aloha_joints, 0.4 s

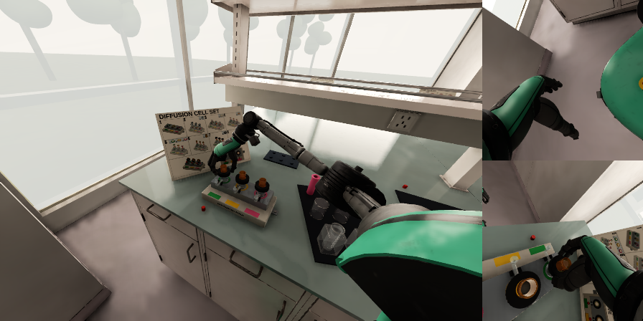R joints 65 47 -43 71 93 -81 -55, 580 -276 962, 0 0 -100, 37 93 0, 48, tips 15 14 125, 24 77 125, 6 78 126, -10 40 66, -21 39 60. L joints -25 9 0 60 3 -1 -4, 131 312 419, -13 16 -98, -99 7 14, 96, tips 15 12 123, 21 -106 124, 4 -106 125, -13 -107 122, -28 -104 102. Torso joints 267. Base. Head -32 28. Camera 122 -48 1341, 70 -47 -54, -53 -85 5
[-0.437, 0.166, 0.008, 1.055, 0.061, -0.010, -0.072, 1.00, 0.015, 0.012, 0.123, 0.021, -0.106, 0.124, 0.004, -0.106, 0.125, -0.013, -0.107, 0.122, -0.028, -0.104, 0.102, 1.130, 0.820, -0.757, 1.238, 1.619, -1.422, -0.957, 0.50, 0.015, 0.014, 0.125, 0.024, 0.077, 0.125, 0.006, 0.078, 0.126, -0.010, 0.040, 0.066, -0.021, 0.039, 0.060, 0.267, 0.000, 0.000, 0.000, -0.558, 0.490]

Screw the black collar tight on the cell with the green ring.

[-0.436, 0.166, 0.007, 1.054, 0.061, -0.010, -0.071, 1.00, 0.015, 0.012, 0.123, 0.021, -0.106, 0.124, 0.004, -0.106, 0.125, -0.013, -0.107, 0.122, -0.028, -0.104, 0.102, 1.068, 0.896, -0.749, 1.396, 1.523, -1.286, -0.644, 0.31, 0.018, 0.041, 0.118, 0.023, 0.065, 0.123, 0.006, 0.067, 0.123, -0.010, 0.040, 0.063, -0.021, 0.039, 0.058, 0.267, 0.000, 0.000, 0.000, -0.558, 0.490]
